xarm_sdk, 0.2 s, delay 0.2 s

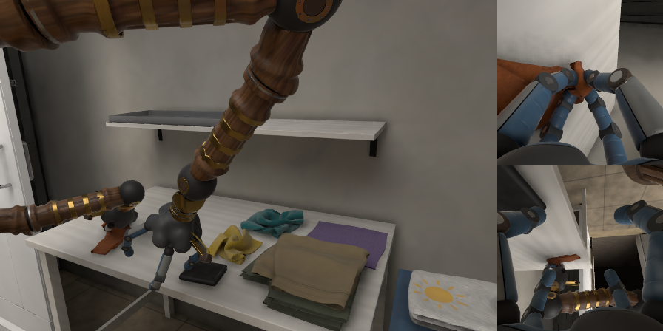R 466 -187 110, 10 56 -82, -59 70 40, 130, tips 0 -75 179, 75 0 179, 0 75 179, -75 0 179. L 688 268 37, 27 76 -59, -52 63 57, 14, tips 0 17 180, 13 1 181, -1 -16 181, -15 1 179. Base. Camera -96 -759 545, 85 46 -25, 47 -88 -3
right.set_servo_cartesian([465.5, -187.4, 109.5, 153.8, 23.8, -150.7])
right.set_gripper_position(564)
right.move_thumb(0.0, -74.5, 178.9)
right.move_index(74.8, -0.4, 179.3)
right.move_middle(0.4, 74.7, 179.0)
right.move_ring(-74.7, 0.0, 178.8)
left.set_servo_cartesian([688.3, 267.8, 37.0, 136.2, 34.5, -169.1])
left.set_gripper_position(59)
left.move_thumb(0.0, 17.1, 180.3)
left.move_index(13.3, 1.2, 180.9)
left.move_middle(-1.4, -16.1, 180.6)
left.move_ring(-15.4, 0.6, 179.0)
base.move(0.0, 0.0, 0.0)

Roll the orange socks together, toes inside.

right.set_gripper_position(565)
right.move_thumb(0.0, -74.3, 178.9)
right.move_index(75.2, -0.4, 179.3)
right.move_middle(0.4, 75.0, 179.0)
right.move_ring(-75.0, 0.0, 178.8)
left.set_servo_cartesian([688.3, 266.5, 33.8, 135.3, 35.2, -169.6])
left.set_gripper_position(2)
left.move_thumb(0.0, 2.1, 171.2)
left.move_index(-8.9, 0.3, 166.8)
left.move_middle(-0.5, 6.0, 167.5)
left.move_ring(2.6, -0.3, 168.0)
